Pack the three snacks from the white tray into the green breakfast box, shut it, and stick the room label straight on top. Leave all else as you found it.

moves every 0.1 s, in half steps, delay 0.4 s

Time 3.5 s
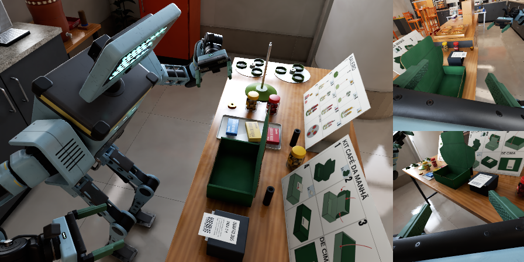C544 R448667333582527551554498416110e332669327 L517640458499523403407536510110e496691550

hold
B499502500
B498506499
B496512497
B494518495
B492523494
B491527494
B490530493
B489533492
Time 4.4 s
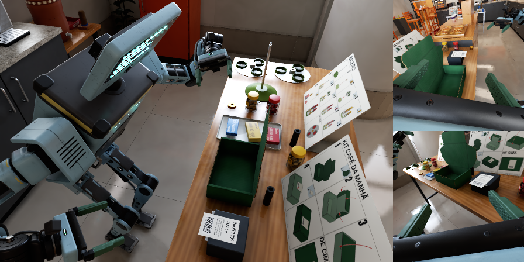C544 R448668336582527551553498415110e331669330 L517640461498523403407536510110e496691552

B489534492
B489535492
B489534492
B489532492
B490529493
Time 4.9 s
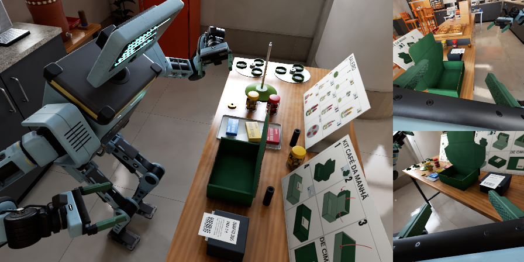C544 R446667352583527549551498414110e330669348 L519640475496523403408536513110e500691566

B491526494
B492522495
B494517496
B497511498
B499505499
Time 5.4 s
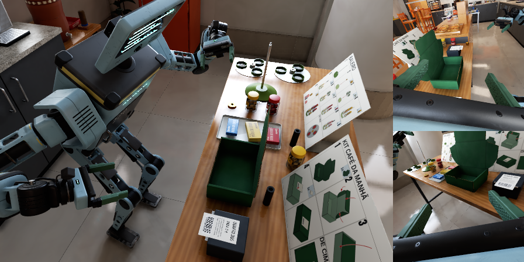C544 R445667370585527546548498413110e328669369 L522640491493523403408536515110e506691582

hold
hold
hold
hold
L509520494509498501500
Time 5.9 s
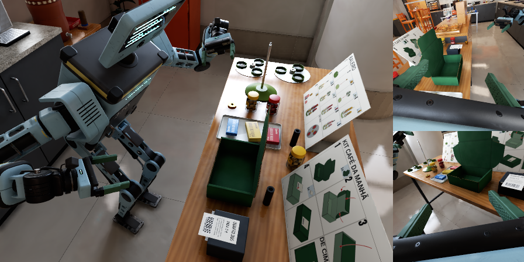C544 R445667376585527545547498412110e328669378 L523640496492523403408536516110e508691589

L517542487519498504500
L523558482528496505500
L527568480534494505492
L530572479535494506500
L530572479537496507487
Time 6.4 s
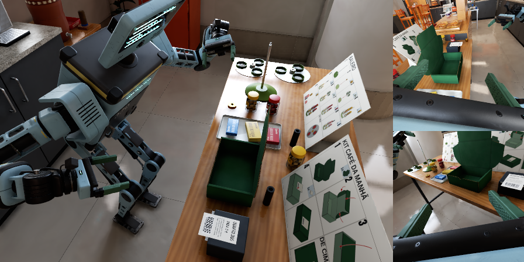C544 R445667376585527545547498412110e328669378 L524644495492527404408535517110e508691590

L530572479537496507500
L528572481535494506491
L528572481535494506500
L528570481535494506495
L527570480535494506500
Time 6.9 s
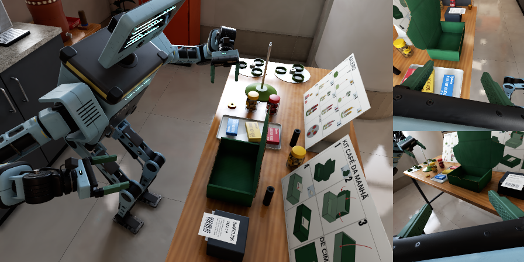C544 R445667376585527545547498412110e328669378 L532663489493556418405523523091e513683589

L526570481535496506500
L526566484535496506500
L523558485531496505500
L518546488525496503500
L513532492518496503500
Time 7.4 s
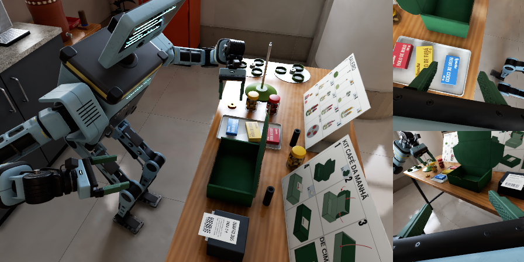C544 R445667376585527545547498412110e328669378 L539680484493578438403510523077e521682578

L507516497509498501500
hold
L500500500
hold
hold
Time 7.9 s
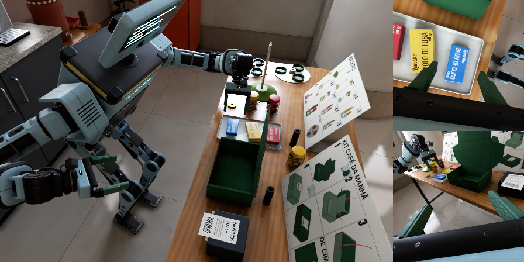C544 R445667376585527545547498412110e328669378 L545695480491591460402500521077e526682566

hold
L498520496500500500497
L496542492
L495554489
L497554490
L497548493501498498500
L498540496
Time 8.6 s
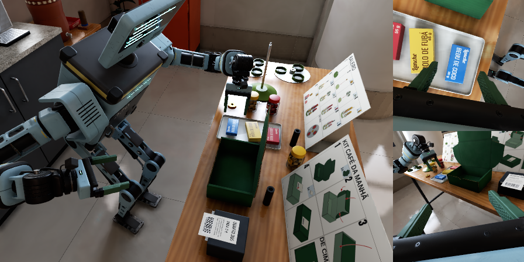C544 R445667376585527545547498412110e328669378 L545697480491592461402500521075e525683566

L498528496498500499500
L500522497
L500514500
L500510500
hold
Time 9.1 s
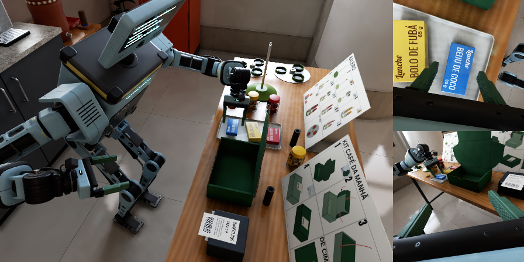C544 R445667376585527545547498412110e328669378 L544711478492592461402500520074e523689566

L500502500
L500500500500500500469
L500500500
hold
hold
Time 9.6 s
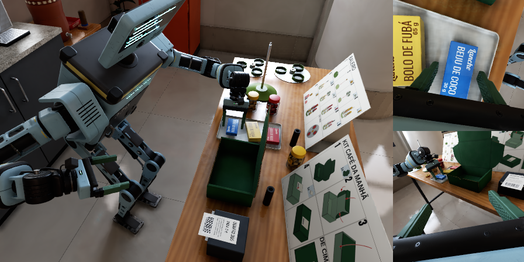C544 R445667376585527545547498412110e328669378 L544714478492592461402500520074e522690567

hold
hold
L500500500500500500494
hold
hold
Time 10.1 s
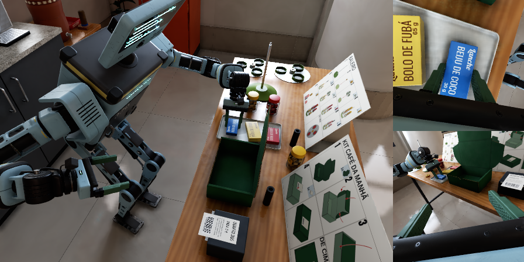C544 R445667376585527545547498412110e328669378 L544714478492592461402500520048e522690567

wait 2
L500476497500498500500
L500450493500496500500
L499440477500486500500
L496442460500476500500
L496444448503470500500
L496448440501466498500
L494452437500464500500
L494458434500464500500
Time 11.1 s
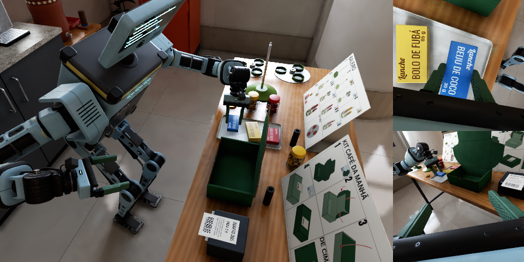C544 R445667376585527545547498412110e328669378 L544707476493592460402500517048e524687564

L493468431501464498500e515470432
L491476427501464498500e512466432
L491484424500464500500
L490492421498464499500
L490498419500464497500
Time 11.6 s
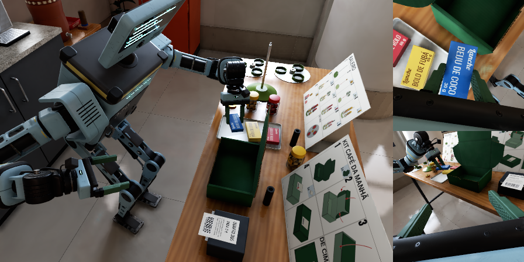C544 R445667376585527545547498412110e328669378 L542692459507592461401500483048e530682546

L488502417501464498500
L488504415500464500500
L488504415498464499500
L486506416500464497500
L486506416500464497500
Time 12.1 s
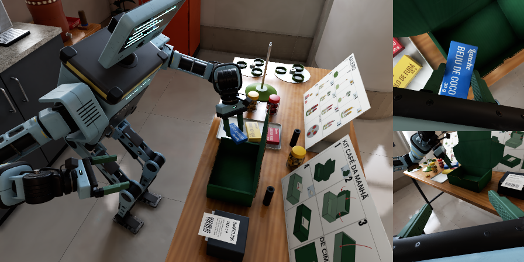C544 R445667376585527545547498412110e328669378 L539688437520592466413501450048e530675524

L487506422500466500500
L489504430500470500500
L491502444498476499500e464464444
L494500461498484499500e474470464
L498500482500492500500
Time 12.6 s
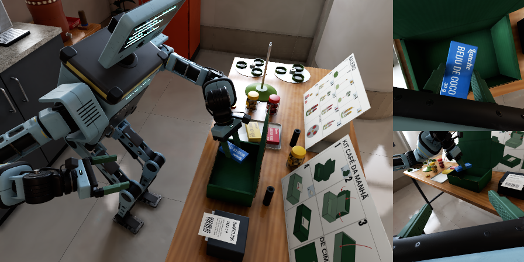C544 R445667376585527545547498412110e328669378 L536690414531592475436501423048e521669499

L499502494500498500500
L500500500
hold
L502502501500498500500
L506512499500492500500
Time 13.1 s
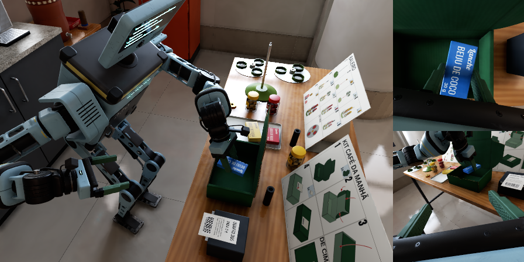C544 R445667376585527545547498412110e328669378 L533690401536592482452501412048e512662485

L510526497500484500500
L512540497500476500500e488504489
L516548499500472500500e488502486
L516558499500480500500e490512490
L510564497500490500500
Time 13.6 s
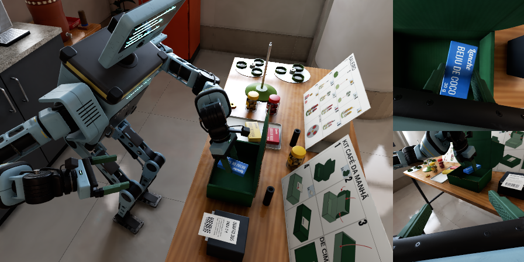C544 R445667376585527545547498412110e328669378 L534691401536592483455501411048e512663484

L506556499
L503542500
L503532500
L500524500500500500513
L500514500
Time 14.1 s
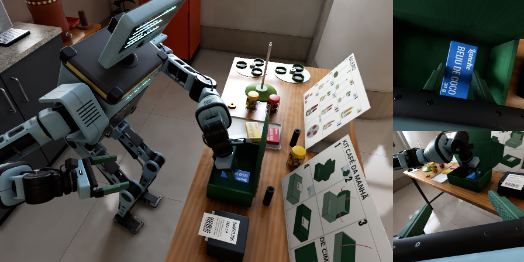C544 R445667376585527545547498412110e328669378 L538706400538592490472501404048e508666482

hold
hold
hold
hold
hold
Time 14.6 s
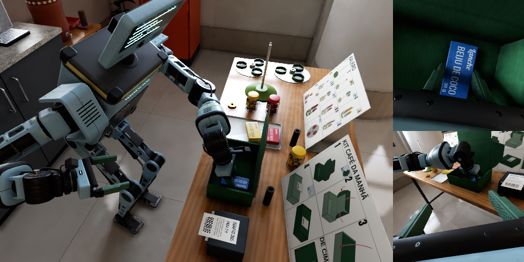C544 R445667376585527545547498412110e328669378 L538714400539592490472501404048e508670482

hold
L499476502
L501452506500502500500
L507444525500510500500
L511446547500518500500
L515448565497526500500
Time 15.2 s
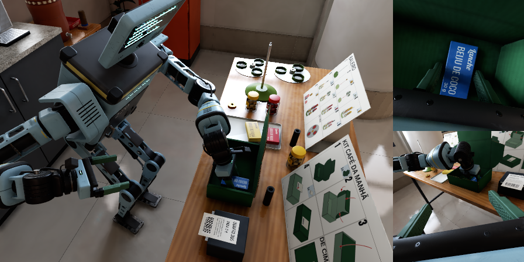C544 R445667376585527545547498412110e328669378 L538714400538592490472501404061e508670482

L518448574499530502503
L520452581500532500500
L519458583500534500506
L522470585499536502500
L527482586499536502505
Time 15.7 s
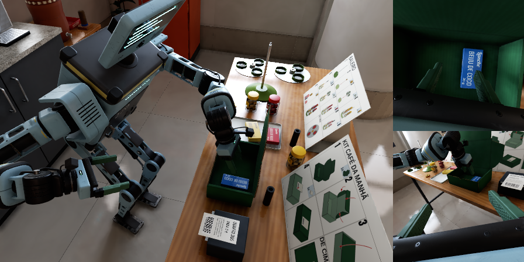C544 R445667376585527545547498412110e328669378 L541699411537591483458500409061e518667493

L531492587500534500500
L535500585500534500506
L536508583499534502500
L539510582499534502500
L541514584500534500500
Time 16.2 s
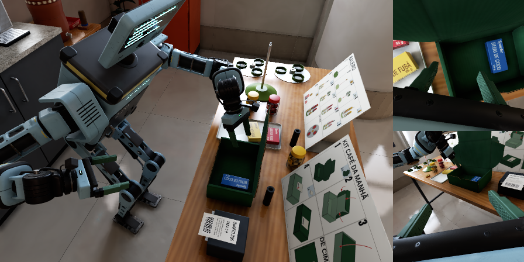C544 R445667376585527545547498412110e328669378 L547690434530591471431500428075e531667520

L542514582500534500500
L539514575499532502500
L537512568497528500500
L527510554498522499500
L519506538500516500500
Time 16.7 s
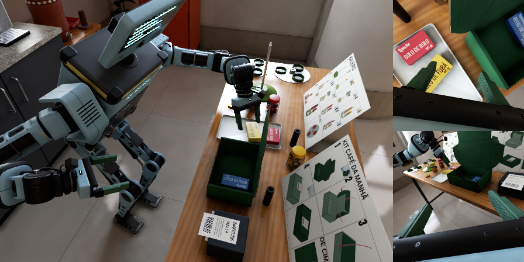C544 R445667376585527545547498412110e328669378 L558693458519591463411501454081e533670546

L510504517
L504500505
L500500500
hold
L500502500500502500500
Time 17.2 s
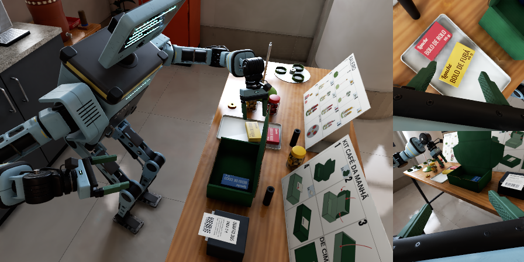C544 R445667376585527545547498412110e328669378 L566695473511591459403500474081e530671561

L501512496500508500500
L500526493500516500500
L500534490500522500500
L500538490500522500500
L499538492500520500500
L500538493500518500500
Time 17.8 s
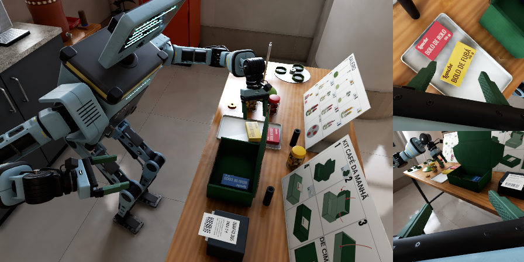C544 R445667376585527545547498412110e328669378 L566696472510591459403500477081e530672561

L499536494
L500536497500504500500
L500530497
L501524498
L500514500
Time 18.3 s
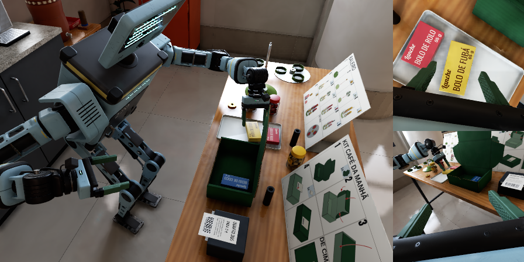C544 R445667376585527545547498412110e328669378 L566706470502591458400500496081e530676559

L500508500
L500504500
hold
L500500500500500500468
hold
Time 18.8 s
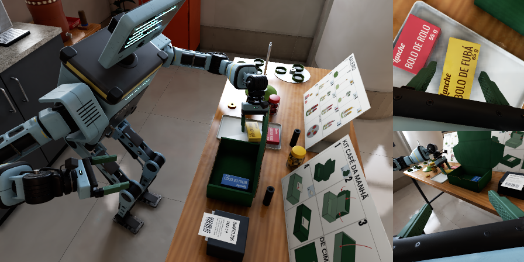C544 R445667376585527545547498412110e328669378 L566714469501591458400500498081e529679558

hold
L500500500
hold
hold
L500500500500500500493
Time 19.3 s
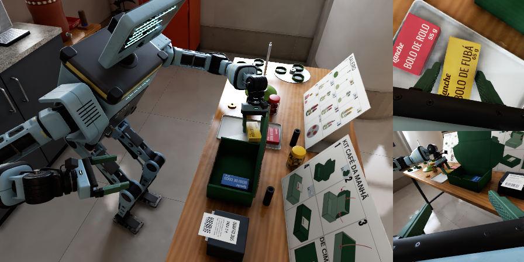C544 R445667376585527545547498412110e328669378 L566714469501591458400500498060e529679558

L500500500500500500504
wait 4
L498474499500498500500
L494448495500494500500
L476438485500484500500
L458442472500474500500
L451442465501468498500
L449444458503464500500
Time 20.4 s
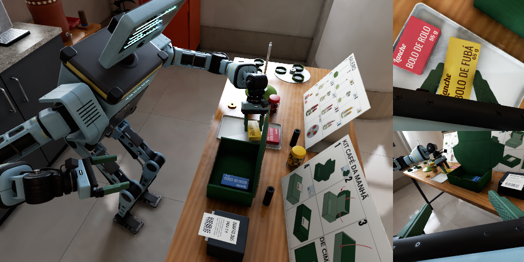C544 R445667376585527545547498412110e328669378 L566710469501591458400500497054e529678558

L453452452500464500500
L460460446500464500500
L466470441500462500500
L471478435500462500500
L475488428500462500500
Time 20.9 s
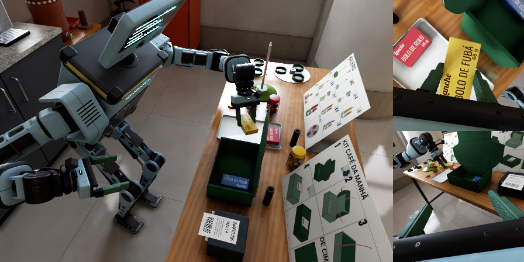C544 R445667376585527545547498412110e328669378 L555696462512591460404501473054e531673554

L478494425500462500500
L476500424501462498500
L476504424501464498500
L478506425500466500500
L477506432500468500500
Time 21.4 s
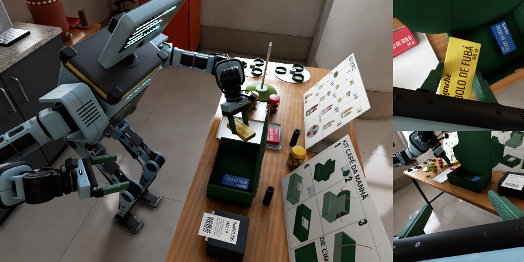C544 R445667376585527545547498412110e328669378 L545688442526591467422500438054e533669534

L481504447500474500500
L488502462498482499500
L494502481
L498500496500498500500
hold
